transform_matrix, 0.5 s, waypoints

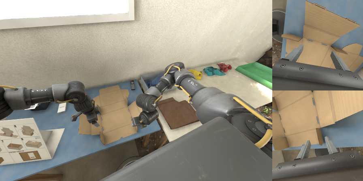R 360 -137 896, 29 21 -93, -5 -97 -24, 49. L 491 110 929, 8 0 -100, 100 5 8, 93. Base. Camera 123 -33 1520, 62 -27 -74, -40 -92 0
right matrix: 0.956 -0.049 0.290 0.360 -0.115 -0.970 0.215 -0.137 0.271 -0.238 -0.933 0.896; gripper: 0.049
left matrix: -0.047 0.996 0.081 0.491 0.999 0.046 0.004 0.110 0.000 0.081 -0.997 0.929; gripper: 0.093
base: 0.000 0.000 0.000

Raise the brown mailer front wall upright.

right matrix: 0.910 -0.049 0.411 0.355 -0.142 -0.970 0.198 -0.144 0.389 -0.239 -0.890 0.854; gripper: 0.034
left matrix: -0.046 0.996 0.081 0.486 0.999 0.046 0.003 0.111 -0.001 0.081 -0.997 0.929
